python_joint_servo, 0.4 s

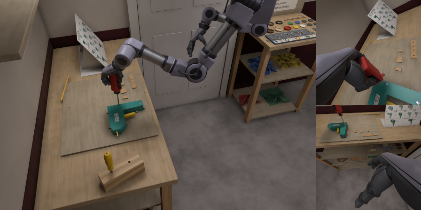R joints -29 1 136 -157 91 -165, 223 -64 1049, -37 44 -82, 92 6 -38, 96, tips 15 -12 123, 26 105 124, 5 106 125, -16 106 122, -40 102 103. L joints 25 16 89 29 -78 -17, 602 338 1077, 1 -3 -100, -95 32 -1, 35, tips 16 -23 124, 23 -72 125, 5 -72 125, -12 -66 122, -32 -66 109. Torso joints 731. Base. Camera 133 1263 1846, 19 -71 -68, -97 -23 -4
right.servo_j([-0.503, 0.023, 2.379, -2.734, 1.584, -2.882])
right.gripper.move(0.096)
right.move_thumb(0.015, -0.012, 0.123)
right.move_index(0.026, 0.105, 0.124)
right.move_middle(0.005, 0.106, 0.125)
right.move_ring(-0.016, 0.106, 0.122)
right.move_little(-0.040, 0.102, 0.103)
left.servo_j([0.432, 0.282, 1.549, 0.504, -1.360, -0.295])
left.gripper.move(0.035)
left.move_thumb(0.016, -0.023, 0.124)
left.move_index(0.023, -0.072, 0.125)
left.move_middle(0.005, -0.072, 0.125)
left.move_ring(-0.012, -0.066, 0.122)
left.move_little(-0.032, -0.066, 0.109)
torso.move(0.731)
base.move(0.000, 0.000, 0.000)

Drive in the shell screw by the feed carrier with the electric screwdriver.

right.servo_j([-0.505, 0.025, 2.381, -2.732, 1.584, -2.881])
left.servo_j([0.429, 0.280, 1.543, 0.502, -1.362, -0.297])
left.gripper.move(0.020)
left.move_thumb(0.025, -0.079, 0.092)
left.move_index(0.020, -0.036, 0.109)
left.move_middle(0.005, -0.052, 0.116)
left.move_ring(-0.013, -0.066, 0.122)
